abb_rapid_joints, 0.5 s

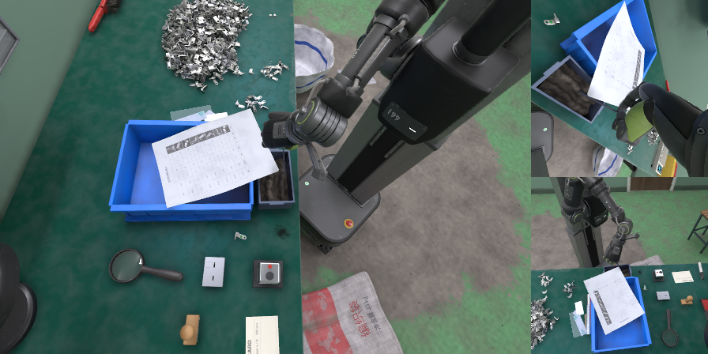R joints 168 -9 9 120 -25 -61 67, 360 -169 941, -53 -2 -85, 54 -78 -31, 0, tips 19 43 95, 22 57 97, 7 51 61, -12 48 55, -26 46 50. Torso joints 719. Camera 661 17 1501, -33 -24 -91, -72 69 8
MoveAbsJ [168.0,-8.6,9.1,119.8,-24.6,-60.9,67.4], vmax, fine, tool0;
g_MoveTo 0.0;
Set_thumb [19.2,42.6,94.6];
Set_index [22.1,56.7,96.6];
Set_middle [6.9,50.6,61.1];
Set_ring [-11.9,48.0,54.8];
Set_little [-25.7,46.1,50.3];
Set_torso [718.7];

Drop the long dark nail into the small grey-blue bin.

MoveAbsJ [157.7,-14.2,17.4,121.1,-38.8,-55.3,88.2], vmax, fine, tool0;
Set_thumb [20.2,50.3,90.5];
Set_index [24.2,46.5,88.5];
Set_middle [6.9,50.6,60.1];
Set_ring [-12.0,47.9,55.5];
Set_little [-25.5,46.2,50.3];
